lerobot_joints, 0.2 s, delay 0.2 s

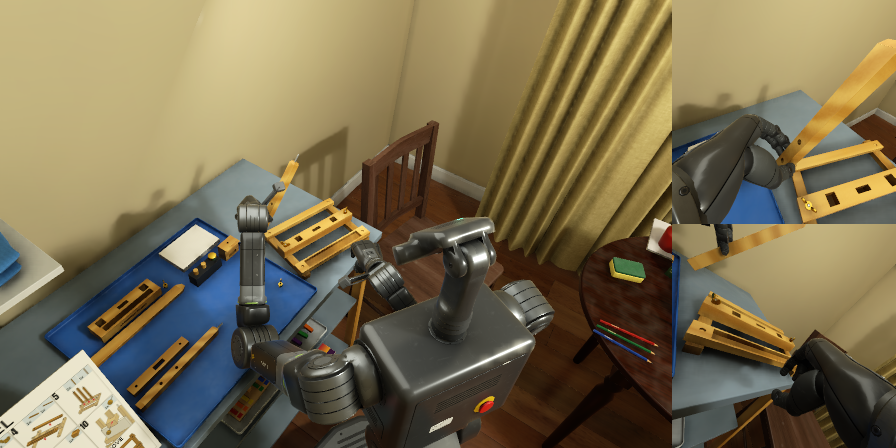R joints 12 -5 -33 124 -38 -81 31, 467 -72 58, 42 -7 -91, 89 -16 43, 13, tips 15 28 124, 15 66 125, 6 44 75, -10 40 66, -21 39 60. L joints 52 13 -16 91 24 -82 51, 650 135 151, 20 -52 -83, -94 -33 -2, 15, tips 14 -32 124, 24 -62 125, 7 -62 125, -10 -43 56, -22 -42 51. Torso joints 244. Base. Camera -292 428 1137, 61 -34 -72, -42 -90 7
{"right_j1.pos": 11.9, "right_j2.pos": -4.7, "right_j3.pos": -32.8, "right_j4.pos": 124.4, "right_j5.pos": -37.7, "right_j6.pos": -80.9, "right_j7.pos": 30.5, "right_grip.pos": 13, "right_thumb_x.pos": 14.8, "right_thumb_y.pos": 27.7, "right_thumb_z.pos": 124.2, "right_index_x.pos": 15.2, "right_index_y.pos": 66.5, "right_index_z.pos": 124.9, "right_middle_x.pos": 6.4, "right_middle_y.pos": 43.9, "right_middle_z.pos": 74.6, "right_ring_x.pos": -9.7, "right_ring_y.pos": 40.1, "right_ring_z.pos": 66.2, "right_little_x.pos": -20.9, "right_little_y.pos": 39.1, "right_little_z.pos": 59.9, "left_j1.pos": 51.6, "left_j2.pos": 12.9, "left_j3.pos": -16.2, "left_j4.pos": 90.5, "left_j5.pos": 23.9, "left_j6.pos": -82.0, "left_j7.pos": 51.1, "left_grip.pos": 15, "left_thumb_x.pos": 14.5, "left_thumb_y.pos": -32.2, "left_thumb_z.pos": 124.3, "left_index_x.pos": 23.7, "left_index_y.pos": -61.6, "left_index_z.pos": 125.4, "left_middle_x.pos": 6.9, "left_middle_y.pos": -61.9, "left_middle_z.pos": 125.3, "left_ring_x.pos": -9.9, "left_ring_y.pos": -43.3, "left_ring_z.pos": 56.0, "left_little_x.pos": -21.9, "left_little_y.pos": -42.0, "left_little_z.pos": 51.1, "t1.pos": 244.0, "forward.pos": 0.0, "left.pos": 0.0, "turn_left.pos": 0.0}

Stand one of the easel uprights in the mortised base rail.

{"right_j1.pos": 11.9, "right_j2.pos": -4.6, "right_j3.pos": -32.8, "right_j4.pos": 124.4, "right_j5.pos": -37.6, "right_j6.pos": -80.8, "right_j7.pos": 30.5, "right_grip.pos": 13, "right_thumb_x.pos": 15.2, "right_thumb_y.pos": 27.5, "right_thumb_z.pos": 124.1, "right_index_x.pos": 14.7, "right_index_y.pos": 66.6, "right_index_z.pos": 124.9, "right_middle_x.pos": 6.3, "right_middle_y.pos": 43.9, "right_middle_z.pos": 74.4, "right_ring_x.pos": -9.8, "right_ring_y.pos": 40.1, "right_ring_z.pos": 66.2, "right_little_x.pos": -20.7, "right_little_y.pos": 39.1, "right_little_z.pos": 60.0, "left_j1.pos": 51.7, "left_j2.pos": 11.6, "left_j3.pos": -28.6, "left_j4.pos": 88.8, "left_j5.pos": 28.3, "left_j6.pos": -64.1, "left_j7.pos": 70.4, "left_grip.pos": 0, "left_thumb_x.pos": 17.5, "left_thumb_y.pos": -60.4, "left_thumb_z.pos": 112.1, "left_index_x.pos": 21.5, "left_index_y.pos": -47.7, "left_index_z.pos": 120.4, "left_middle_x.pos": 5.8, "left_middle_y.pos": -48.0, "left_middle_z.pos": 119.3, "left_ring_x.pos": -10.0, "left_ring_y.pos": -43.5, "left_ring_z.pos": 55.9, "left_little_x.pos": -21.5, "left_little_y.pos": -42.0, "left_little_z.pos": 51.0, "t1.pos": 244.0, "forward.pos": 0.0, "left.pos": 0.0, "turn_left.pos": 0.0}
